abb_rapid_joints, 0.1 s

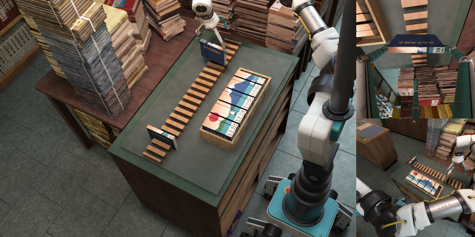R joints 115 46 -110 70 -91 97 -122, 642 -382 209, -3 -30 -96, 81 -57 15, 154, tips 0 -87 200, 75 46 200, -64 38 203. Torso joints 273. Base. Camera -18 717 1397, 40 -42 -81, -84 -52 -15
MoveAbsJ [115.1,45.8,-109.5,70.5,-91.4,97.2,-122.2], vmax, fine, tool0;
g_MoveTo 153.6;
Set_thumb [0.0,-86.8,199.7];
Set_index [75.1,45.9,199.7];
Set_middle [-64.5,37.8,202.8];
Set_torso [272.8];
Set_base [0.0,0.0,0.0];

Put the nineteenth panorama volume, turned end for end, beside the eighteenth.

MoveAbsJ [117.9,46.7,-109.4,71.3,-86.8,104.8,-101.5], vmax, fine, tool0;
g_MoveTo 138.5;
Set_thumb [0.0,-77.5,201.6];
Set_index [65.6,33.8,202.7];
Set_middle [-64.1,37.6,202.9];
Set_base [0.0,-0.1,0.0];
